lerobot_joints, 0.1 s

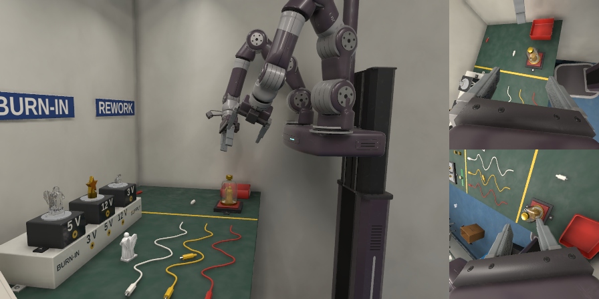R joints 8 24 14 126 70 35 90, 378 -109 247, 10 53 -84, 32 -82 -48, 49. L joints 20 -1 25 136 72 46 -8, 327 125 323, 27 -62 -73, -91 9 -41, 94. Torso joints 815. Camera 425 1134 393, -3 -99 -13, -100 3 1
{"right_j1.pos": 7.5, "right_j2.pos": 24.0, "right_j3.pos": 14.3, "right_j4.pos": 125.9, "right_j5.pos": 69.6, "right_j6.pos": 35.3, "right_j7.pos": 90.3, "right_grip.pos": 52, "left_j1.pos": 20.2, "left_j2.pos": -1.3, "left_j3.pos": 24.8, "left_j4.pos": 136.1, "left_j5.pos": 72.2, "left_j6.pos": 45.6, "left_j7.pos": -8.3, "left_grip.pos": 100, "t1.pos": 814.6}

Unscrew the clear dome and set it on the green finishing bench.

{"right_j1.pos": 1.5, "right_j2.pos": 28.4, "right_j3.pos": 9.3, "right_j4.pos": 124.0, "right_j5.pos": 55.1, "right_j6.pos": 32.9, "right_j7.pos": 106.1, "right_grip.pos": 52, "left_j1.pos": 20.3, "left_j2.pos": -1.2, "left_j3.pos": 24.8, "left_j4.pos": 136.1, "left_j5.pos": 72.2, "left_j6.pos": 45.7, "left_j7.pos": -8.3, "left_grip.pos": 100, "t1.pos": 814.6}
